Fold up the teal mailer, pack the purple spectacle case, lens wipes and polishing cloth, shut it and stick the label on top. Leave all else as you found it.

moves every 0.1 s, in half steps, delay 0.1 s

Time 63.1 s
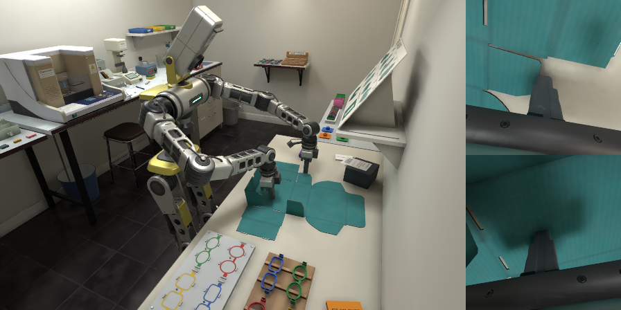C529 R540681486518598505534489593000e474617440 L584679532498600493535507594000e539610589

L492468472493500503500
L487468465493500505500
L485470457491502505500
L482476450491502505500
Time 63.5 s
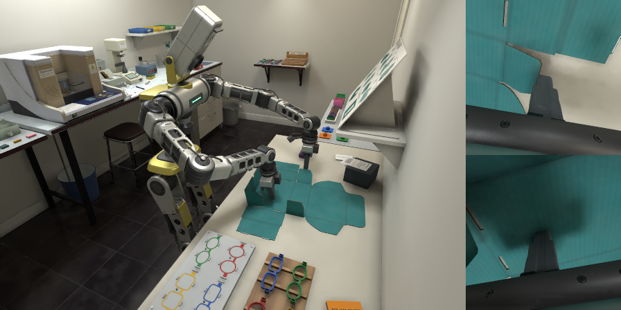C529 R540681486518598505534489593000e474617440 L583671529497599490534511593000e540607589

L479484446491502505500e501490480
L479496444493502505500
L479508444493502505500
L479520444493500505500
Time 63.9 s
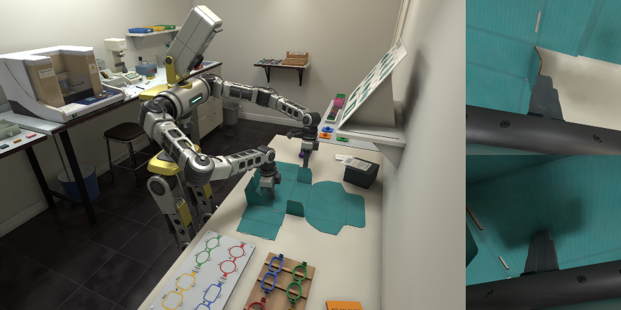C529 R540681486518598505534489593000e473617440 L579664519495599484535517592000e540605584

L481532446495500503500
L485534447
L488528449
L491538458
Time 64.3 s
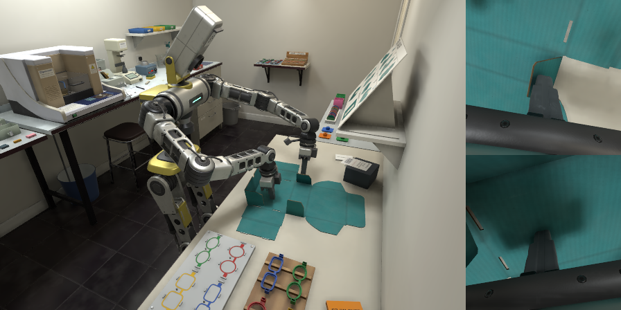C529 R540681486518598505534489593000e473617440 L574669508493598481535521592000e537608575

L491546466
L494550477
L497550483
L501538492
